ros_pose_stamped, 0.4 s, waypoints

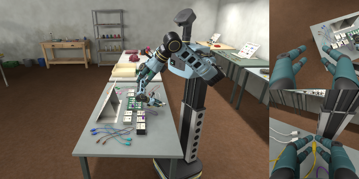R 159 -158 91, -89 6 -45, 2 100 9, 3, tips 19 -10 131, 19 9 131, -19 12 132, -19 -12 132. L 575 363 594, 39 -40 -83, -71 -70 0, 40, tips 19 28 131, 19 -28 131, -19 -28 131, -19 28 131. Base. Camera 886 1018 888, -34 -84 -43, -92 38 -2
right_pose: {position: {x: 0.1590, y: -0.1580, z: 0.0906}, orientation: {x: 0.014, y: -0.851, z: -0.045, w: 0.523}}
right_gripper: {position: 0.0027}
right_thumb: {thumb_x: 0.0186, thumb_y: -0.0096, thumb_z: 0.1308}
right_index: {index_x: 0.0186, index_y: 0.0093, index_z: 0.1307}
right_middle: {middle_x: -0.0186, middle_y: 0.0123, middle_z: 0.1319}
right_ring: {ring_x: -0.0186, ring_y: -0.0125, ring_z: 0.1320}
left_pose: {position: {x: 0.5748, y: 0.3626, z: 0.5936}, orientation: {x: 0.883, y: -0.368, z: 0.268, w: 0.113}}
left_gripper: {position: 0.0402}
left_thumb: {thumb_x: 0.0186, thumb_y: 0.0283, thumb_z: 0.1313}
left_index: {index_x: 0.0186, index_y: -0.0281, index_z: 0.1314}
left_middle: {middle_x: -0.0186, middle_y: -0.0279, middle_z: 0.1310}
left_ring: {ring_x: -0.0186, ring_y: 0.0279, ring_z: 0.1308}
base: {forward: 0.0000, left: 0.0000, turn_left: 0.000}

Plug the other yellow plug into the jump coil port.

right_pose: {position: {x: 0.1809, y: -0.1602, z: 0.1407}, orientation: {x: 0.219, y: -0.891, z: -0.091, w: 0.386}}
right_gripper: {position: 0.0024}
right_thumb: {thumb_x: 0.0186, thumb_y: -0.0097, thumb_z: 0.1307}
right_index: {index_x: 0.0186, index_y: 0.0090, index_z: 0.1306}
right_middle: {middle_x: -0.0186, middle_y: -0.0028, middle_z: 0.1257}
right_ring: {ring_x: -0.0186, ring_y: 0.0025, ring_z: 0.1260}
left_pose: {position: {x: 0.5747, y: 0.3624, z: 0.5937}, orientation: {x: 0.883, y: -0.368, z: 0.268, w: 0.113}}
left_middle: {middle_x: -0.0186, middle_y: -0.0278, middle_z: 0.1314}
left_ring: {ring_x: -0.0186, ring_y: 0.0276, ring_z: 0.1310}
